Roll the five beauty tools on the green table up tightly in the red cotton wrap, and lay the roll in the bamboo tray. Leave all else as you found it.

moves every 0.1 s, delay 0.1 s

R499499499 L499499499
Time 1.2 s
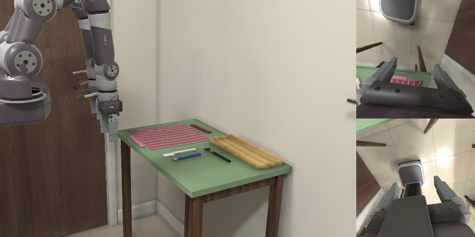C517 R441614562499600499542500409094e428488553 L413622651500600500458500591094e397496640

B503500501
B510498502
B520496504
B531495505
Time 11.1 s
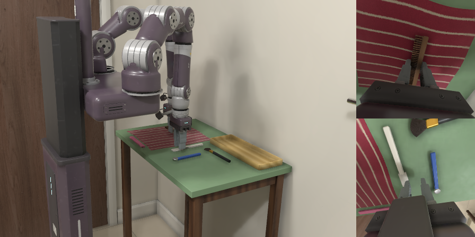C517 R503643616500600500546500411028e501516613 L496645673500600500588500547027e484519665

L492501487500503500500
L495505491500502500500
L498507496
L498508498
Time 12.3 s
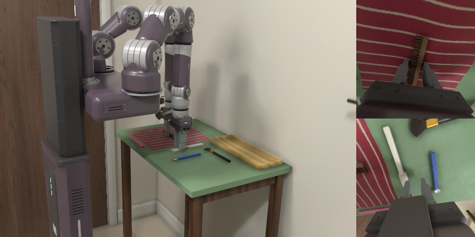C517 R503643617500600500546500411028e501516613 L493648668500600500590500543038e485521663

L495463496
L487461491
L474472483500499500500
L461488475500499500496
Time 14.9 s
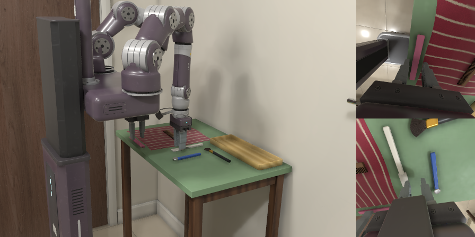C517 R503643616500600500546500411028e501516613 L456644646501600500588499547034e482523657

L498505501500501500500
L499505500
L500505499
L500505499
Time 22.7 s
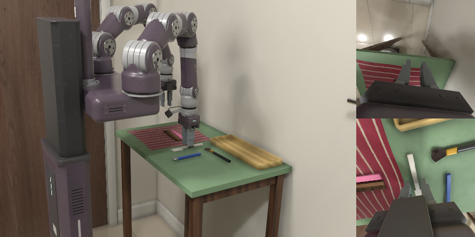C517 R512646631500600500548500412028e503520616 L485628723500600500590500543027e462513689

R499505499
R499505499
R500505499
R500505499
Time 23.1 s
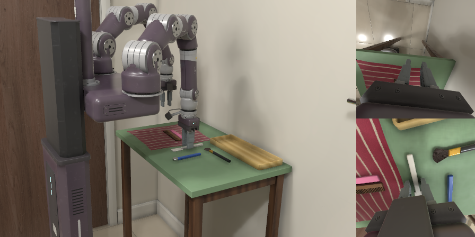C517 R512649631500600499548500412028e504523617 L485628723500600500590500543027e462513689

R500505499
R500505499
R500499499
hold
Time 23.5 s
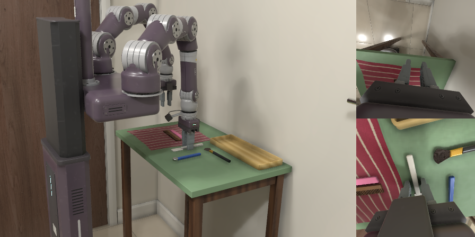C517 R512650631500600499548500412028e504524617 L485628723500600500590500543027e462513689

hold
hold
hold
hold
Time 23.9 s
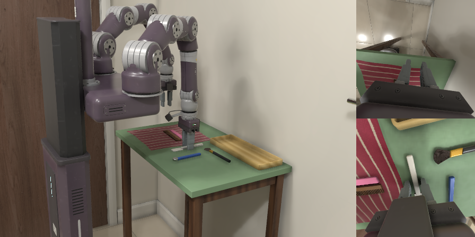C517 R512650631500600499548500412028e504524617 L485629723500600500590500543027e462513689

R499499498501500500500
R499498498501500500479
hold
hold
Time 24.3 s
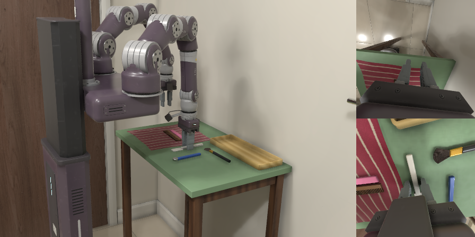C517 R512650631500600500548500412028e504523617 L485629723500600500590500543027e462513689

hold
R500499499
hold
hold
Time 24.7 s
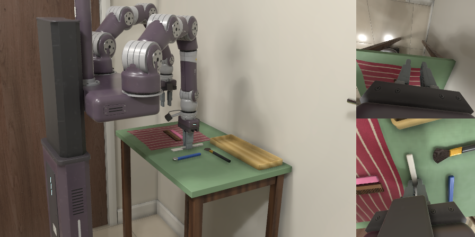C517 R512650631500600500548500412012e504523617 L485628723500600500590500543027e462513689

hold
R500497499
R500487499
R499475500500501500500
R496469506500507500500
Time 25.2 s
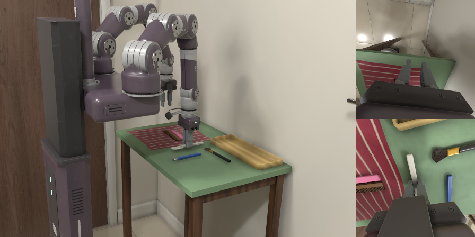C517 R512646631500600501547500412012e504522616 L485629723500600500590500543027e462513689

R493470514500516500500
R490480524500528500500
R487491533500537500500
R485498537501541501500
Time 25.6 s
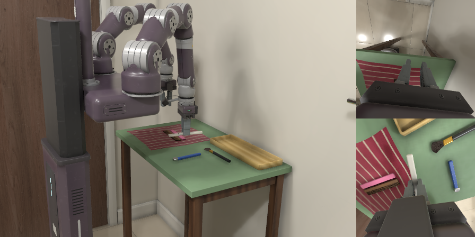C517 R509636639501600500520500402012e499513616 L485628723500600500590500543027e462513689

R485499538501543501500
R485499538501544501500
R485499538501543500500
R484499538501543500500
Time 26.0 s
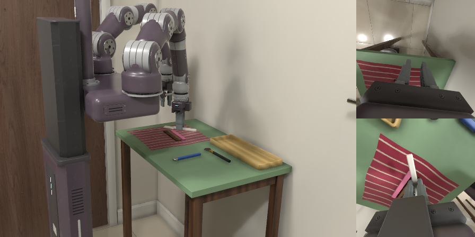C517 R503636655500600499459500409012e493517621 L485628723500600500590500543027e462513689

R484500537501543500500
R487504533501540501500
R490509526501534501500
R493515516501520500500
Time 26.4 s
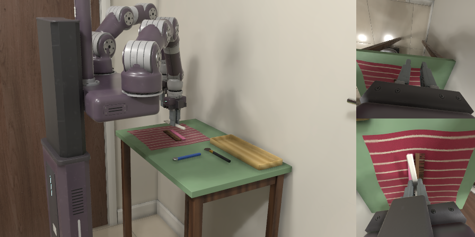C517 R498638670500600499415500447012e487525626 L485628723500600500590500543027e462513689

R496518508501508500500
R499513502
hold
hold
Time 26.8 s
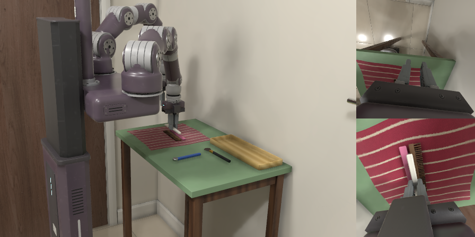C517 R497644674500600500409500458012e486534628 L485628723500600500590500543027e462513689

hold
R498499507500498500500
R497501514500496500500
R497506511
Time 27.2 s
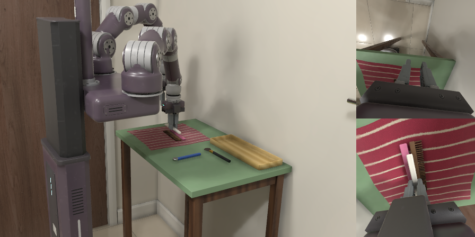C517 R496644676500600499410500456012e486535628 L485628723500600500590500543027e462513689

R499510504
hold
R500502498501500500510
hold
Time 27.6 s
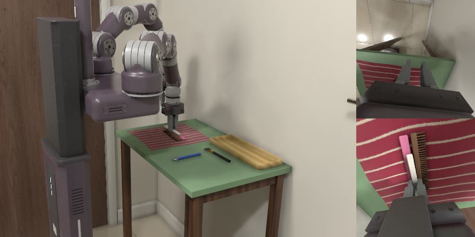C517 R496647678500600500411500454014e485541628 L485629723500600500590500543027e462513689

hold
hold
R500496499
R500485499
R500472498
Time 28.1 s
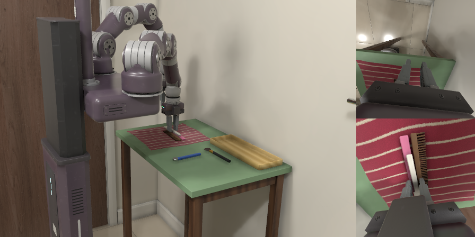C517 R496646678500600500411500454022e485541628 L485629723500600500590500543027e462513689

R500465492500497500500
R502466485500493500500
R505476474500484500500
R507489463499476500500
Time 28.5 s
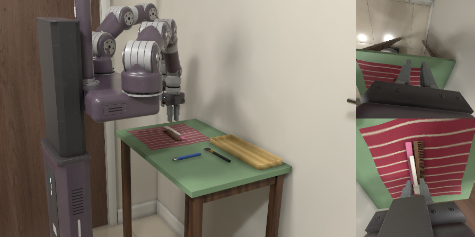C517 R497633675500600501415501448022e485527627 L485629723500600500590500543027e462513689

R508497456499471499500
R508499454499470499500
R508500453499470500500
R509500453499471500505
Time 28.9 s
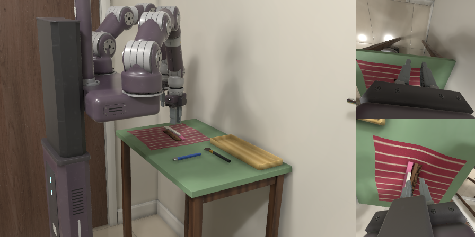C517 R499631657501600501442501418022e488515621 L485628723500600500590500543027e462513689

R509500453499471500500
R509500453499470499500
R508500453499470499500
R508500453500471500500
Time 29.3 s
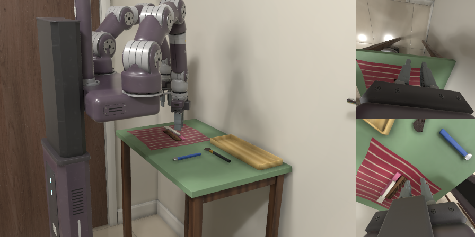C517 R503632638500600501482501402027e493509615 L485629723500600500590500543027e462513689

R508500454500471500500
R509500454499470499500
R509500455499471499500
R508502456499472500500e520499488 Le500501499
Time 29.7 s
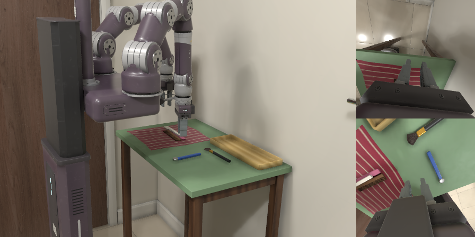C517 R506632619500600501524501403027e499505609 L485628723500600500590500543027e462513689

R507510463499476500500e520508492
R506519473499482500500
R503525485500490500500
R501525494500497499500
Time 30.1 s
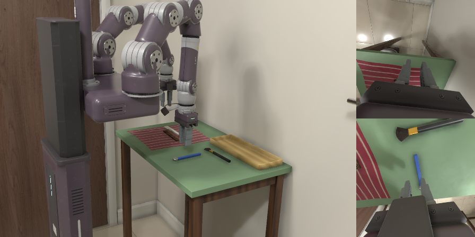C517 R508637606499600500552501415027e507508605 L485629723500600500590500543027e462514689

R500516498
R499505499
hold
hold
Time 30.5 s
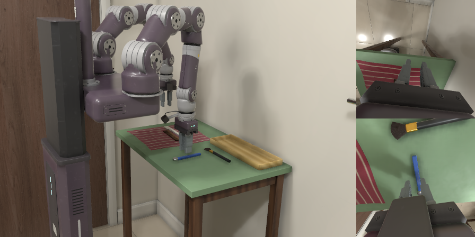C517 R508643605500600500553500415027e509515607 L485629723500600500590500543027e462514689

R500504496500501501500
R500510493500502501500
R500513493
R500513496
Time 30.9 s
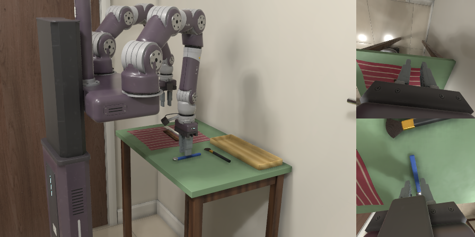C517 R508646604499600500552500414027e510517607 L485628723500600500590500543027e462514689

hold
R500502499500500500480
hold
hold
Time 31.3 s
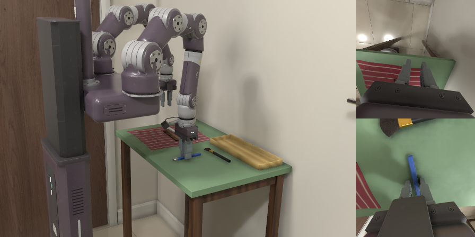C517 R508648603499600500552500414012e511521608 L485628723500600500590500543027e462514689

hold
R499497499
R499485499
R499473501500499500500
R498470508500494500500
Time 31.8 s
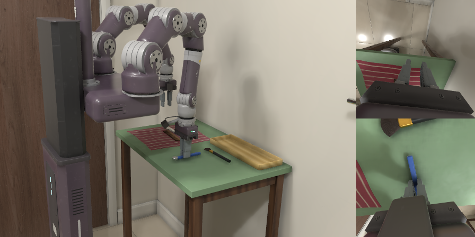C517 R508646603499600500552500414011e511519607 L485629723500600500590500543027e462514689

R496474518500487500500
R494483530500479500500
R493493536500474500500
R494499529500478500500
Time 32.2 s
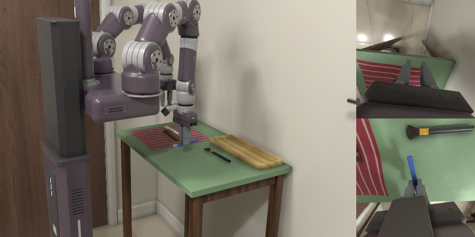C517 R507636611500600500566500425011e504508607 L485628723500600500590500543027e462514689

R496500518501486500500
R497500511501491500500
R497499510501492500500
R497499510500492500500
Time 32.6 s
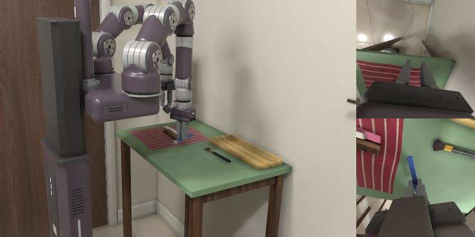C517 R505636621500600500582500443011e501509613 L485629723500600500590500543027e462514689

R498500510500491500500
R497500511500491500500
R495499522501484501500
R493499535501476501500
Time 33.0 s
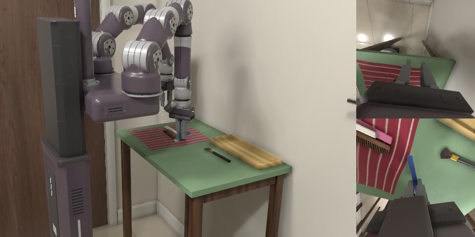C517 R505636626500600499589499454011e499509615 L485629723500600500590500543027e462514689

R491499542500471500500
R491498543500469500500
R491498543501469500500
R492499543501470500500
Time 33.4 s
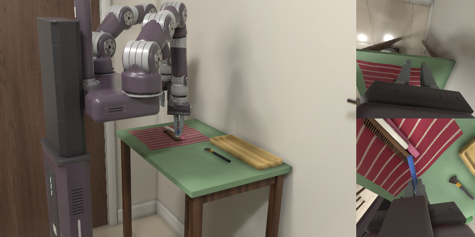C517 R502636642500600499600500491011e493512620 L485629723500600500590500543027e462514689

R492500542501469500500
R492502539501470500500
R494508529501478500500
R496514518501487500500
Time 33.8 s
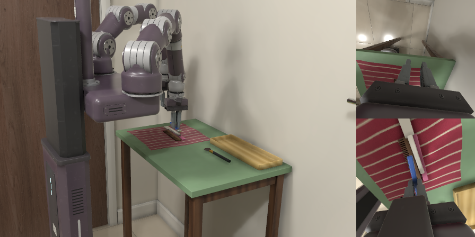C517 R499637660500600499594501535011e489520624 L485628723500600500590500543027e462514689

R499511509
hold
R500500499
hold
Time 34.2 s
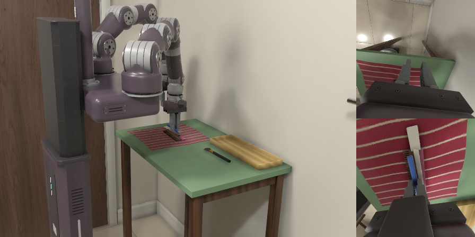C517 R498641666500600499589501545011e488526626 L485629723500600500590500543027e462514689

hold
R500502498
R500506497
R500508497501500499500
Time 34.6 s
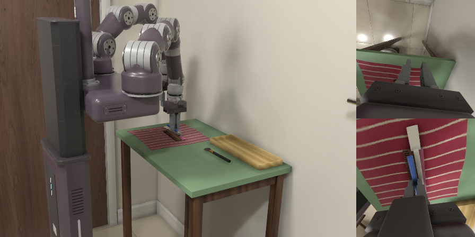C517 R498641666500600500589501545011e488526626 L485628723500600500590500543027e462514689

R500507498
R499504499
R499501499500500500510
hold
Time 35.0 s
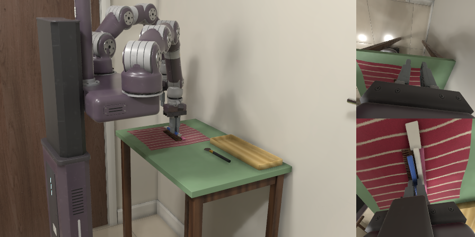C517 R498645665500600500589500545011e488529627 L485628723500600500590500543027e462514689

hold
hold
R500498499
R500486499
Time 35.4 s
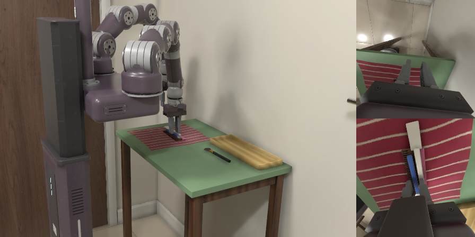C517 R498645665500600500589500545021e488529627 L485628723500600500590500543027e462514689

R501472497
R509468487500499500500
R520473474
R530483462500499500500
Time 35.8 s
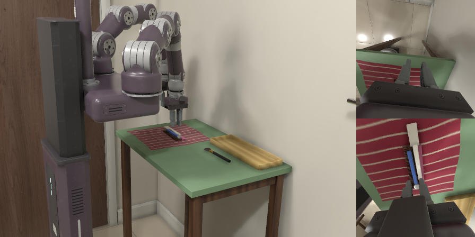C517 R501635662500600501589499546021e489520625 L485629723500600500590500543027e462514689

R536494455499498500507
R538499453499498500500
R538500453499498500500
R538500453
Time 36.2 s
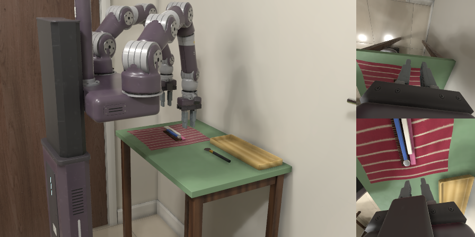C517 R515632645500600501588500548028e499511617 L485629723500600500590500543027e462514689

R538500452500498499500
R538500452500498499500
R538500452499498499500
R535507457
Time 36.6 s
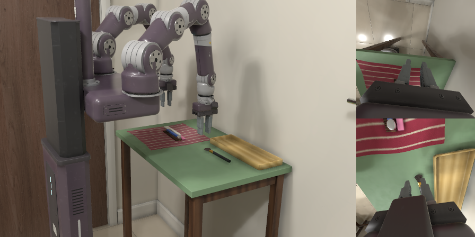C517 R530632625500600501586500550028e513508607 L485628723500600500590500543027e462514689

R529517463499499500500
R519525476
R509528488
R502520496500499499500
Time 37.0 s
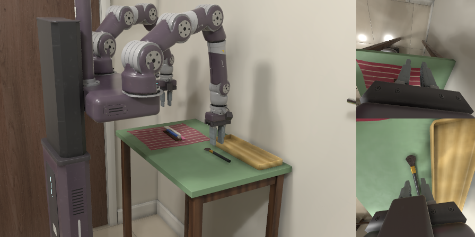C517 R540639613499600500586501551028e524513599 L485628723500600500590500543027e462514689

hold
hold
hold
R502506493500501500500
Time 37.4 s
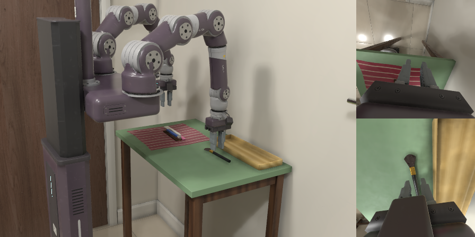C517 R540643612500600500585500552028e526517600 L485628723500600500590500543027e462514689

R504512489
R503515491500501500500
R501514496
R499509499
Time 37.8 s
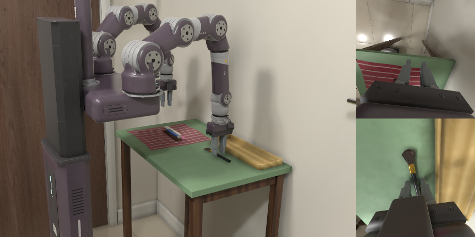C517 R541648610500600500586500551028e528521599 L485628723500600500590500543027e462514689

hold
hold
hold
R500499499500500500479
hold
